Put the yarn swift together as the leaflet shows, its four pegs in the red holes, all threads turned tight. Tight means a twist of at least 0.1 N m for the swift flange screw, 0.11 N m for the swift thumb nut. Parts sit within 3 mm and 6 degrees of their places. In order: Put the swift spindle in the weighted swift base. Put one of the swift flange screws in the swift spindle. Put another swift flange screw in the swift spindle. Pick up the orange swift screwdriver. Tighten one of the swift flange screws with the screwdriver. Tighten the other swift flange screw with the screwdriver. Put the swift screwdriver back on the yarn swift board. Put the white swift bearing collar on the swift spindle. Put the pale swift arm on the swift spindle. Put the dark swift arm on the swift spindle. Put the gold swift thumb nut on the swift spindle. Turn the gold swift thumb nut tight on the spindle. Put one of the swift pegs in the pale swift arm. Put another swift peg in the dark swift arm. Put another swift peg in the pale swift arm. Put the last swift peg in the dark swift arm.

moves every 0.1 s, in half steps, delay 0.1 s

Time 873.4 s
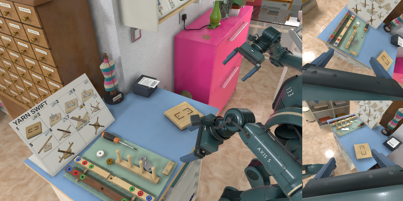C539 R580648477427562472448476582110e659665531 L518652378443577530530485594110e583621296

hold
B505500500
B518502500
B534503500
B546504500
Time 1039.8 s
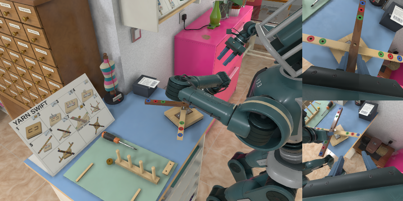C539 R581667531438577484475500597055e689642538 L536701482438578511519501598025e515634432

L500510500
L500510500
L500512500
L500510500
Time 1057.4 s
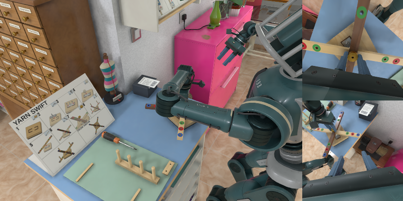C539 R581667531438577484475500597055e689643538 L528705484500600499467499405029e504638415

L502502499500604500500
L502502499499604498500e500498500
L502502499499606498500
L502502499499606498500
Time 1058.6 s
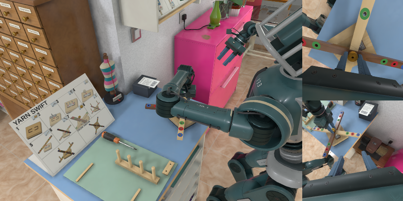C539 R581667531438577484475500597055e689642538 L528705484500600499400500507034e504639415

L498498501500386500500
L498498501500386500500
L500500500500386500500
L499500498500386500500e501490502
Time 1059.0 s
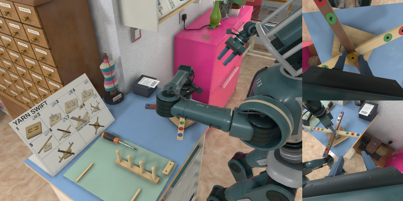C539 R581667531437576484475500597055e689642538 L528705484500600499428499431037e504638415

L500500500500386500500
L500498500500386500500
L500498500500386500500
L500500500498386501500
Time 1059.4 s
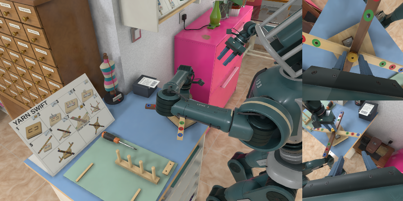C539 R581667531438576484475500597055e689643538 L528705484500600499514499401037e504637415

L500502500498388501500
L500500500498386501500
L500500500501386502500
L500500500501386502500
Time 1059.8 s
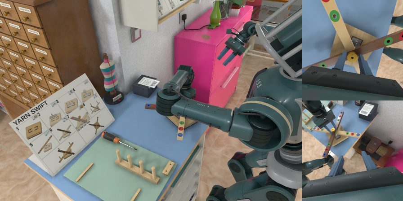C539 R581667531438577484475500597055e689643538 L528705484500600498583499444037e504636415

L500500500500386500500
L500500500500386500500
L500500500498386501500e501490502
L500500500498386501500
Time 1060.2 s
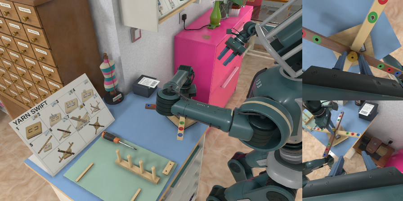C539 R581667531438577484475500597055e689643538 L528705484500600499599500513037e504636415

L498500501500388500500
L500500500500386500500
L500500500498386501500
L500500500498388501500
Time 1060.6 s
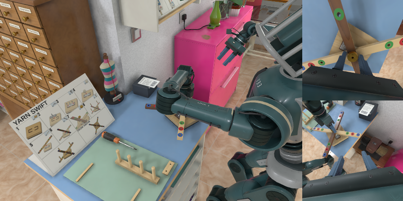C539 R581667531438577484475500597055e689643538 L528705484500600499548501588037e505635415

L500500500501388502500e501490502
L500500500501386502500
L500500500500386500500
L500500500500386500500
